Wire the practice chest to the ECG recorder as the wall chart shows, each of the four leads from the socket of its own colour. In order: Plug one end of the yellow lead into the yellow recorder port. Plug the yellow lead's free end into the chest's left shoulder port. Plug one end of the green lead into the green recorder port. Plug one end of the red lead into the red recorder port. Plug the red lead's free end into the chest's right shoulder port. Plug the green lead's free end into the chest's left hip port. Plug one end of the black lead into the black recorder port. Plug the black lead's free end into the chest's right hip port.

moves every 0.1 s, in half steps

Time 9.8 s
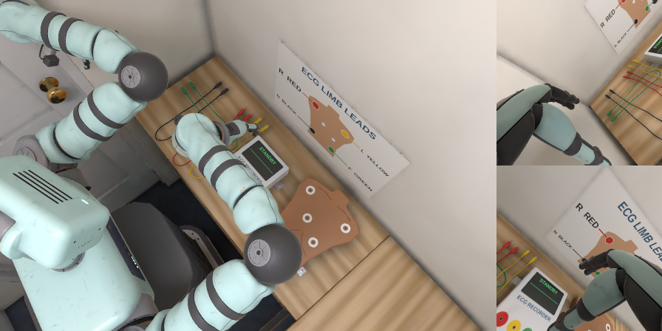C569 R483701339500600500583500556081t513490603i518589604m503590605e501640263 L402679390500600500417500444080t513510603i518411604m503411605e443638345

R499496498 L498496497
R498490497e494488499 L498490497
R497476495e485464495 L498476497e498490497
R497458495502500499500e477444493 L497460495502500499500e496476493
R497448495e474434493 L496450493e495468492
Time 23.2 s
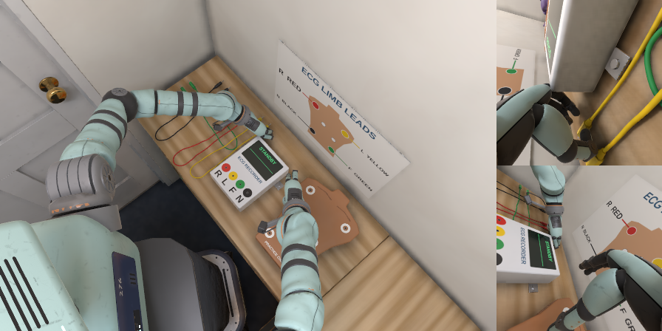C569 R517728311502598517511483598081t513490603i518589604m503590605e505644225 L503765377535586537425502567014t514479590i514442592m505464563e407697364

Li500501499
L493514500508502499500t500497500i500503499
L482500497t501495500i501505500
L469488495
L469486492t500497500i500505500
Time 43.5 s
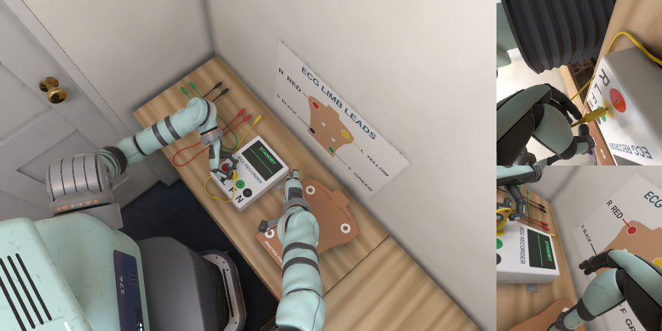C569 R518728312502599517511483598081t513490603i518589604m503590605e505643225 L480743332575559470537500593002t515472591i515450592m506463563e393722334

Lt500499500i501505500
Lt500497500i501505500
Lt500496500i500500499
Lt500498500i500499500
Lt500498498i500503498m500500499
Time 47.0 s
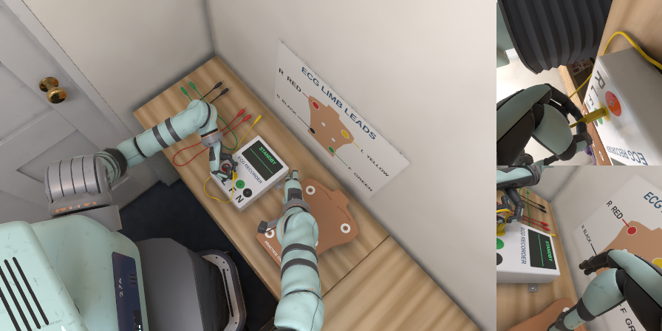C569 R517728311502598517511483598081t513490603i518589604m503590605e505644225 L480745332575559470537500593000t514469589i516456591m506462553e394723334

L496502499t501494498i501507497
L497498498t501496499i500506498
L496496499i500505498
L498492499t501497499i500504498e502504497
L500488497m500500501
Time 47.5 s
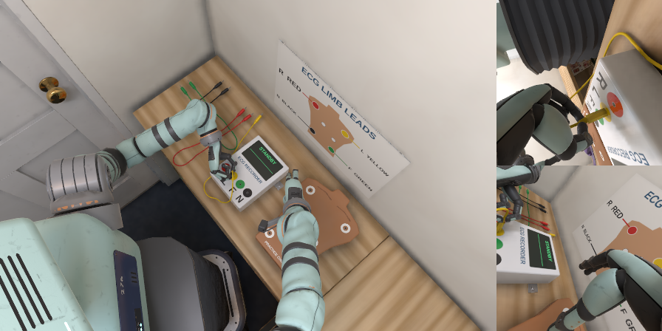C569 R517728312502599517511483598081t513490603i518589604m503590605e505644225 L479744332575559470537500593000t515470590i516455592m506462553e393723333

Li500504498
Lt500497499m500500502
hold
Lm500501502
hold
hold
Lm500500501
L498494499
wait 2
Lm500500501
hold
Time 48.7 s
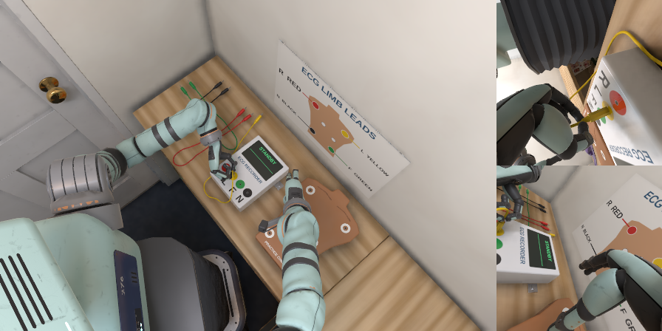C569 R518728312502599517511483598081t513490603i518589604m503590605e505644225 L479743332575559470537500593000t515469590i516456592m506463557e393723333

R504498491 Lt499499499i500502498
R518498479503504500500e522520467 Lt499502499i500497499m500500502
R535498466504508498500 L489492502t499506501i499491500m500501503
R553500452505510496500 L474488505t500507500i499490499m500501504
R562500444507514498500 L463476510i499492500
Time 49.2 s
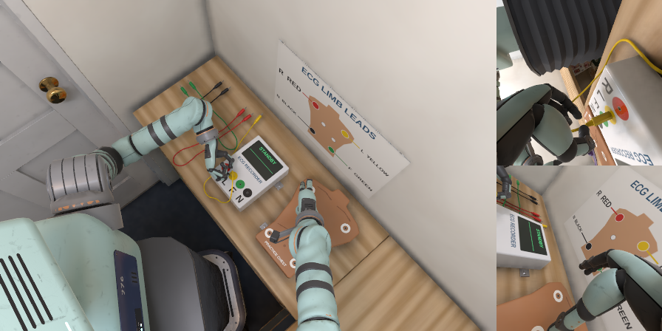C569 R528729304505598520517480596081t513490603i518589604m503590605e511649214 L476742333575559470537500593006t515475590i515447591m506464560e391722334

R571500438510518497500 L459454515503502500500t500503500m499499503
R576502434510518497500 L469442519511514498500
R579502434510520497500 L485440524527530497500
R579502434511522496500 L499448532538542496500
R580502432511522496500 L509462539541544495500
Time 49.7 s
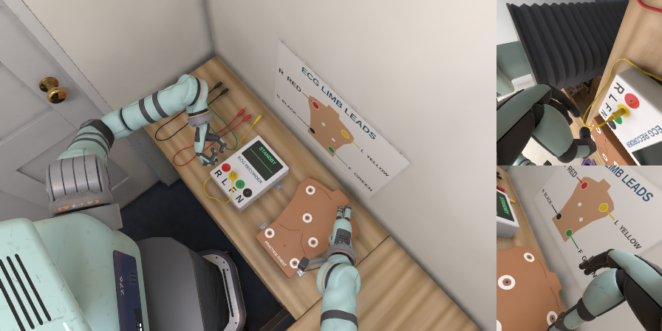C569 R549730287512595527534470589081t513490603i518589604m503590605e517660193 L471728341569564467557479579010t514477591i515444591m505463562e388710349

R580502432511522496500 L514476542540544497500e547452562
R579502434511522496500 L514486545540544497500
R577502435509520494500 L514492545541544495500
R575500436509518494500 L514496542541544495500e534456538
R568500441508516496500 L512500541541544495500e531458533
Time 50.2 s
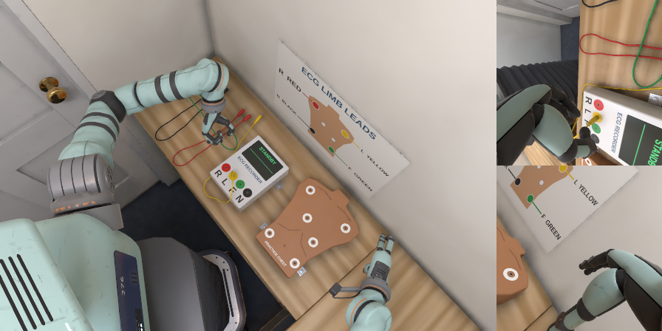C569 R572731269521592533549461578081t513490603i518589604m503590605e516668181 L475727353557575466581454535010t514477591i515444591m505463562e399697363

R558500448507514498500 L512502541541542495500e527464525
R548498458505510496500 L512504538541542495500e525478516
R535498469504508498500 L513504537541544495500e523488509
R523498479 L511508536541544495500e518498503
L511510536541542495500
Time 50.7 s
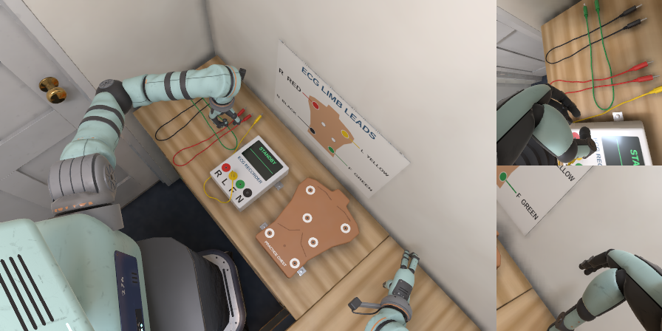C569 R583731261525591534554458573081t513490603i518589604m503590605e516667180 L478730365548584475583447480010t514477591i515444591m505463562e405691367

L511516533541542495500e508528486
L509518532542544494500e503538480
L508520526538540496500e499552467
L506520519532532497500e500556460
L505516516528526496500e491518486
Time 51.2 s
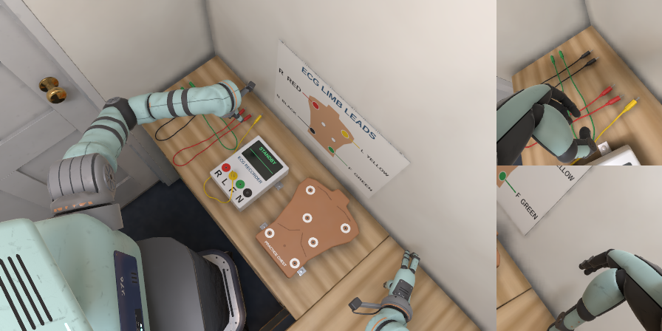C569 R583731261525591534554458573081t513490603i518589604m503590605e516667181 L481735373544589488565459436010t514477591i515444591m505463562e405702360

L511516508524526495500e485410554
L508516506521524495500e504312592
L496516512520520497500e523322567
L493514517517516497500e526390529
L498514513515518496500e523438512
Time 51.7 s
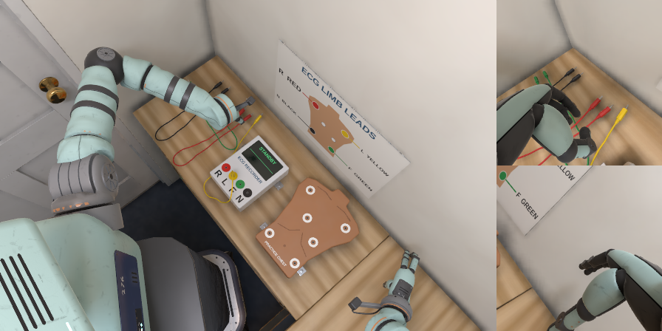C569 R583731261525591534554458573081t513490603i518589604m503590605e516667181 L482741377544590497549473417010t514477591i515444591m505463562e407670374

L501522513522526497500e525462506
L503536517532536497500e528484503
L503546522535540496500e523510499
L505550524532536497500e517526497
L505544521524524498500e515530496
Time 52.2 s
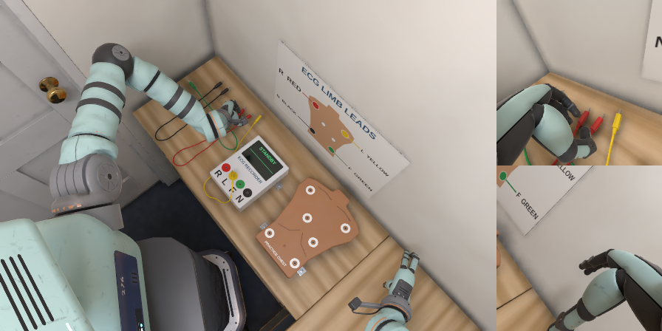C569 R582731261525591534554458573081t513490603i518589604m503590605e516667181 L484753384547588507519498402010t514477591i515444591m505463562e413667375

L505532516511510498500e515524496
L501520508
hold
hold
hold
hold
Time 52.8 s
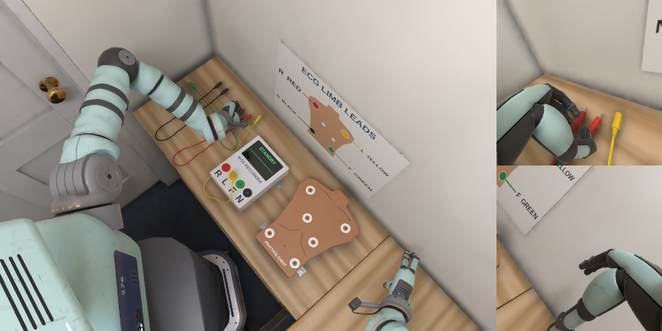C569 R582731261525591534554458573081t513490603i518589604m503590605e516667180 L485757386548587508517500401010t514477591i515444591m505463562e415670374

R497496498
R495494496
hold
hold
L501498498500498500500
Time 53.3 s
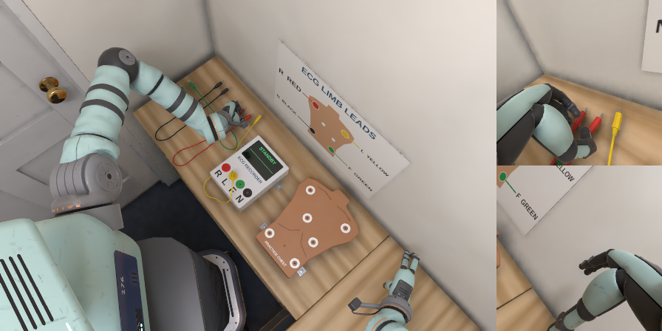C569 R582731261525591534554458573081t513490603i518589604m503590605e516667180 L485757386548587508517500401010t514477591i515444591m505463562e415670374

L512504494500488500500
L521510488500476500500
L523512485500470500500
L522510487500468500500
L521510488500468500500
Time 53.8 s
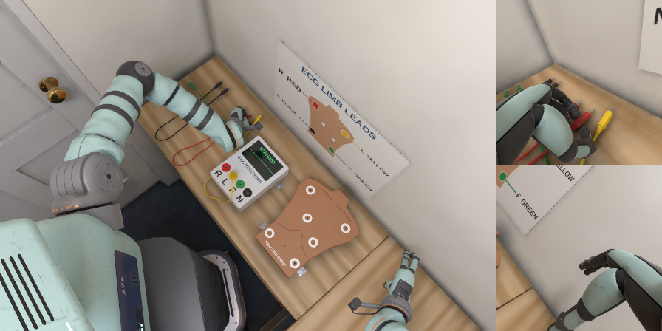C569 R582731261525591534554458573081t513490603i518589604m503590605e516667180 L490760384544588519541500409010t514477591i515444591m505463562e422679372

L523512489501470498500
R495496496 L523518489501476498500
L520524493500482500500
L514522498502490501500
R497498498 L507518500
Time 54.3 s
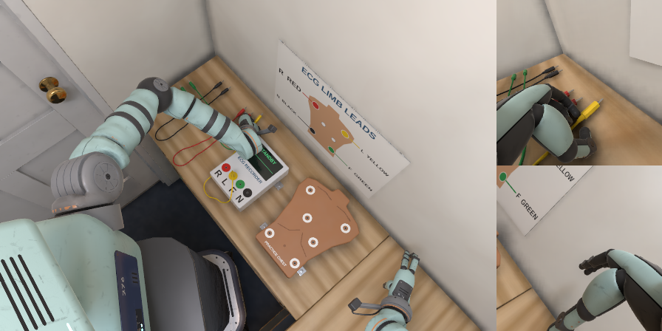C569 R582731261525591534554458573081t513490603i518589604m503590605e516667180 L496767383540587527556500417010t515477590i515444591m505463562e431689366

L502508501
hold
hold
hold
L494500505500488500500t500498501i500502501
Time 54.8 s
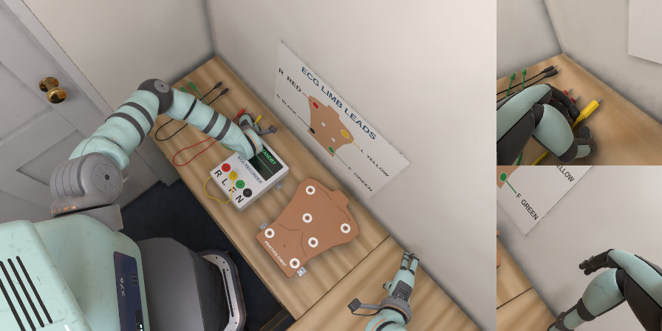C569 R582731260525591534554458573081t513490603i518589604m503590605e516667180 L496767383540587528557500418010t515476590i515445591m505463562e432690366

L492498511500478500500t499496501i500504501
L493498510500484500500i500504500
Lt499496500i500505500
Li501505500
Li501505500
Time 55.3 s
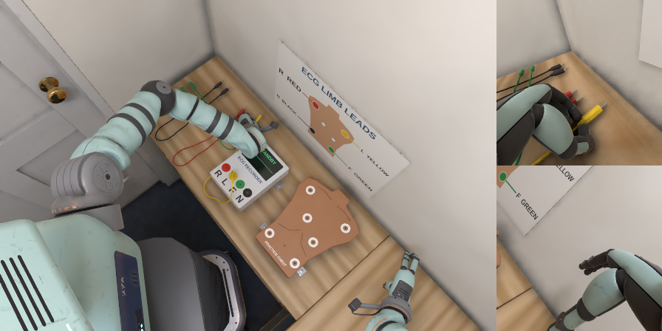C569 R582731261525591534554458573081t513490603i518589604m503590605e516667180 L495767385537587531564500423002t515472590i515451592m505463562e433690365

Lt500498500i501505500
Lt499497500i500505500
L497492500t500499500i500501500
L497484500t500499499i500502498m500500499
L497472498t501497498i501503497m500500497
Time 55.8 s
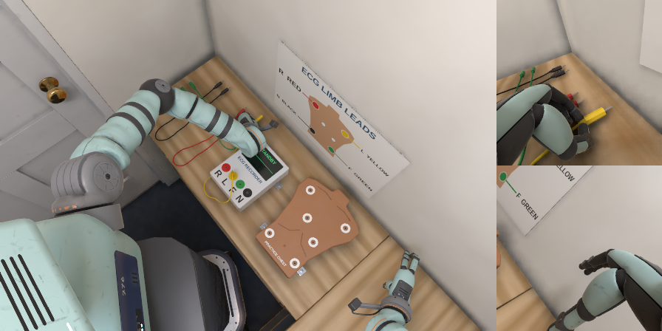C569 R582731261525591534554458573081t513490603i518589604m503590605e516667180 L495765385537587531564500423000t515471590i516454591m505463562e433690366

L496466495t500498498
L495476496t500498499i500503499m500500497
Lm500500497
hold
Lm500500498
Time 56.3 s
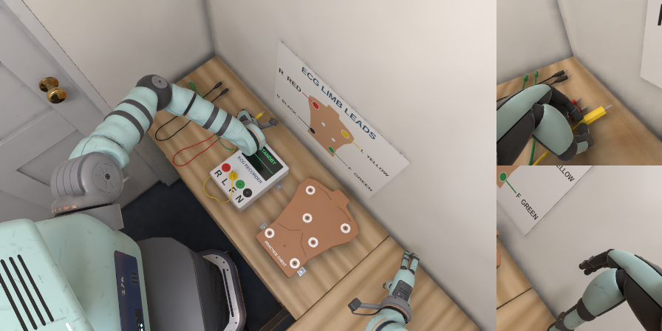C569 R582731261525591534554458573081t513490603i518589604m503590605e516667180 L494762385537587531564500423000t515471590i516455591m505463557e431687367

hold
hold
L496476492498498499500t500496499i501504499m500500499
L492452487496496499500m500500498
L490434483488490499500t500495498i501504498
L488420479481484496500t501494498i501506497m500500498
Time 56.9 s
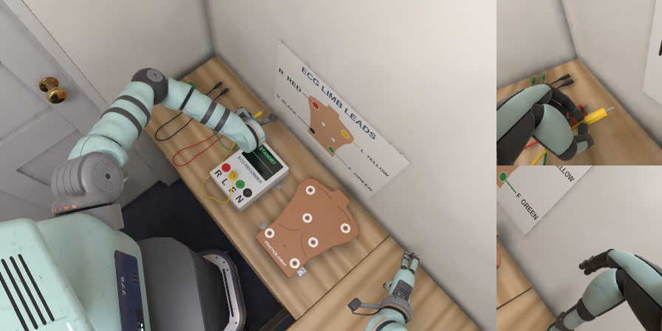C569 R582731261525591534554458573081t513490603i518589604m503590605e516667180 L493753382537588529567496426000t515471590i516456592m505463555e429682370

L489404474474478495500t501493497i501507496m500499498
L490392470468472496500t501492497
L492388460464468495500t501491496i501508495
L498394449462468494500t501490495i501509494
L508416429459466495500
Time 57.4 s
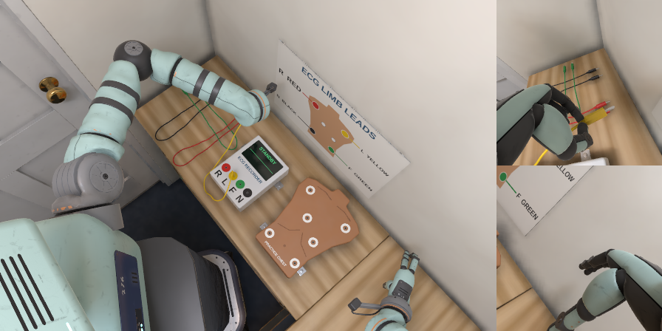C569 R582731261525591534554458573081t513490603i518589604m503590605e516667180 L491726372537592511582473450000t514470590i516457591m505462553e426663374

L520442408456464495500m500500499
L532468397456462495500i502509495
L538488391455462494500
L548496394453462493500
L558498398453462493500
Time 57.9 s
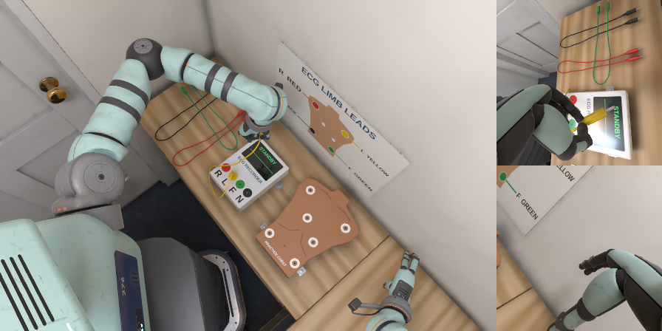C569 R582731261525591534554458573081t513490603i518589604m503590605e516667180 L500719345542590487590457496000t514470590i516457591m505462552e436662372

L567498405454460491500
L575498411454460491500
L581498418453462493500
L585498421454460491500
L588500421454460491500
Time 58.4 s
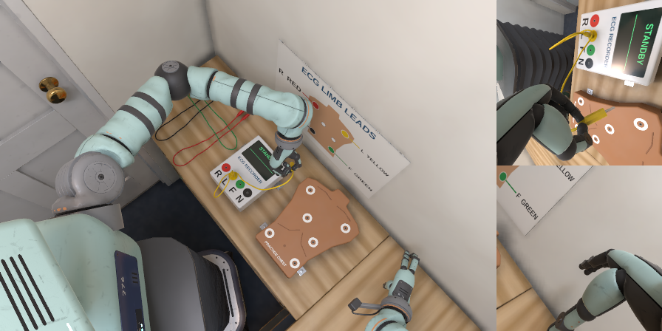C569 R582731261525591534554458573081t513490603i518589604m503590605e516667180 L522719321556577470579460546000t514470590i516457592m505462552e448675365

L585500421456462492500
L584500420457462491500
L584504420460464490500
L579524427462466492500
L570550435463466493500
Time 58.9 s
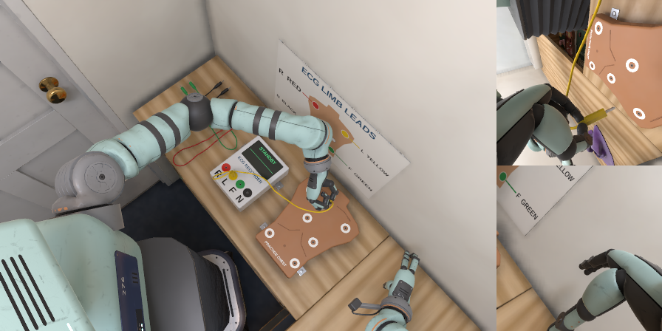C569 R582731261525591534554458573081t513490603i518589604m503590605e516667179 L546721300571560464556481581000t514470590i516457592m505462552e459690351

L549572454469470492500
L530584473473474493500
L526574482479480495500
L529558484486486495500
L530534483494492498500
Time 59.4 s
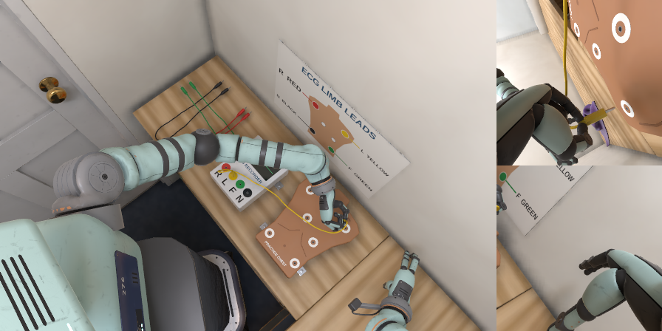C569 R582731261525591534554458573081t513490603i518589604m503590605e516667179 L557740293581549467538499592000t514470590i516457592m505462552e461705335

L529514484
L517504490
Lt501492496i501506496
Lt501495498i501504498
hold
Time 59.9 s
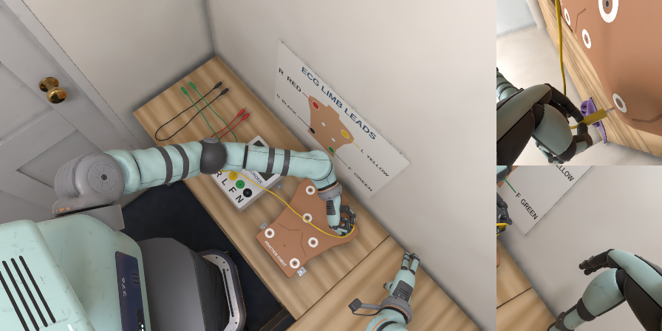C569 R582731260525591534554458573081t513490603i518589604m503590605e516667179 L561742291581549468537500593000t514470591i516456592m505462552e465705331

Lm500500501
hold
hold
L499496502
hold
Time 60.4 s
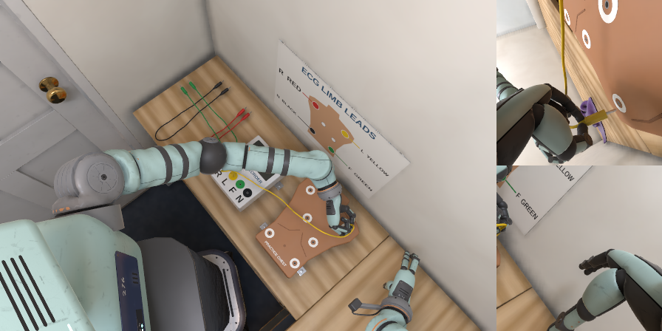C569 R582731260525591534554458573081t513490603i518589604m503590605e516667179 L561742291581549468537500593000t514470591i516456592m505462553e465705331

hold
hold
hold
L497502488
L498506479
L497508483
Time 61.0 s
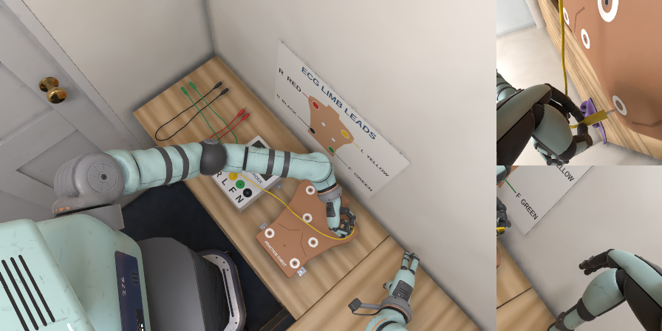C569 R582731261525591534554458573081t513490603i518589604m503590605e516667179 L561743289581549468537500593000t514470591i516456592m505462553e465705330

L496508495
L497508500
L496506502
L496502505
L494500508
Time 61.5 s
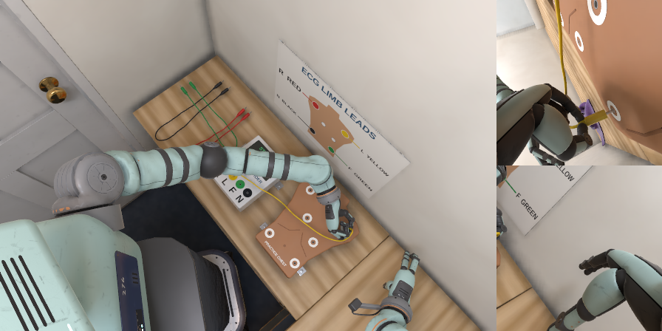C569 R582731260525591534554458573081t513490603i518589604m503590605e516667179 L561746289581549468537500593000t514470591i516456592m505462553e465706328

L494502508
L496502509t502494497i501506497
Lt502493497i501507496
Lt501492496i501508495
Lt501491495i501509494
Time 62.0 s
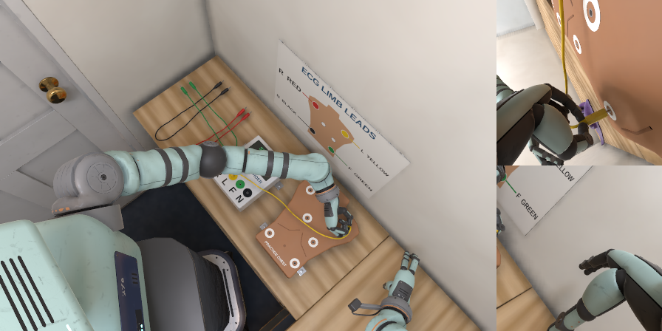C569 R582731260525591534554458573081t513490603i518589604m503590605e516667180 L561747290581549468537500593000t515470591i517456592m505462553e465706329

Lt501490495m500500499
Lt501491496
Lt501494497i501506496
L497498500t501495498i501505497
L497500500
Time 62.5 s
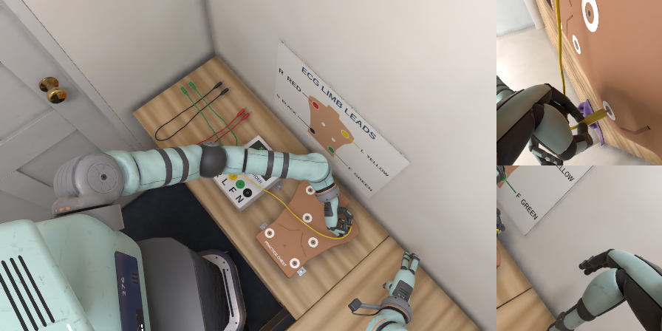C569 R582731260525591534554458573081t513490603i518589604m503590605e516667179 L561747291581549468537500593000t514470591i516456592m505462552e465706329

L499502502t501494497i501506497
L500508503t501493497i501507496
L499510502t501492496
L499512502t502491496i502509495
L500512503t502490495i502510494
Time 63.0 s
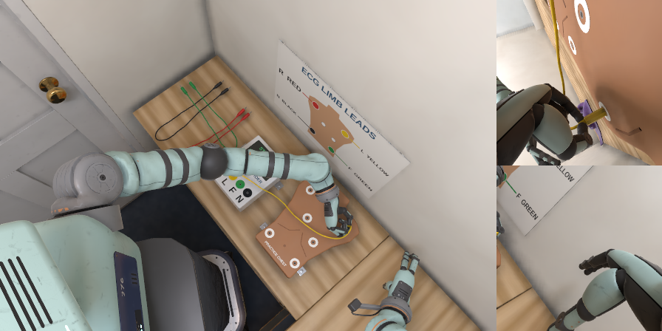C569 R582731260525591534554458573081t513490603i518589604m503590605e516667180 L561748291581548468537500593000t514470591i516456592m505462552e466706327

L500510503t502489494
L499512504
hold
hold
hold
L497506500t501492496i501509495
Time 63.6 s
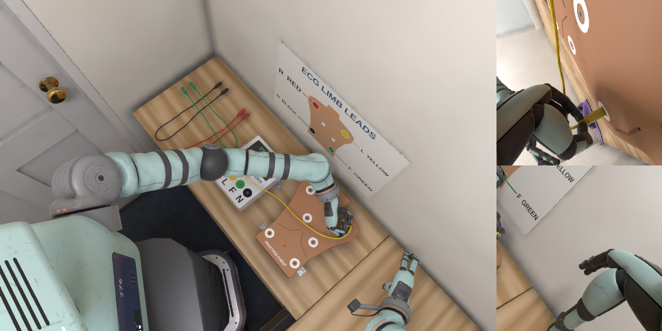C569 R582731260525591534554458573081t513490603i518589604m503590605e516667180 L561748291581548468537500593000t514469590i516456592m505462552e466705327

L496502499t501493497i501508496
L496498499t500494498i500506497
L496498502t500495498
L496496502i497505498m500500501
L497490500t501496498i500505498
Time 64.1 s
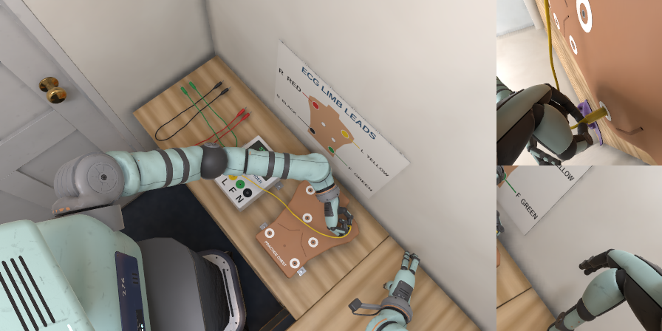C569 R583731260525591534554458573081t513490603i518589604m503590605e516667180 L561748291581549468537500593000t514470591i516456592m505462552e465706328

Lt501497499i501503498m500501503
L497490498
Lm500500503e505492504
hold
hold
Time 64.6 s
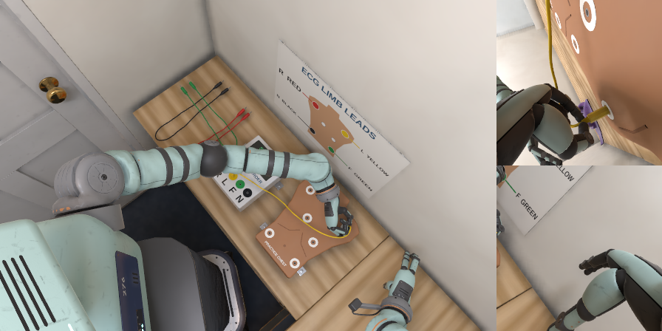C569 R582731260525591534554458573081t513490603i518589604m503590605e516667179 L561747291581549468537500593000t516470591i516456592m505463556e465705329

Lt499497498m500500501
Lt499499499i500500499m500500502
Lt499504499i499494499m500500505
Lt499507500i498490499m500500505
Li498490500m500500505
hold
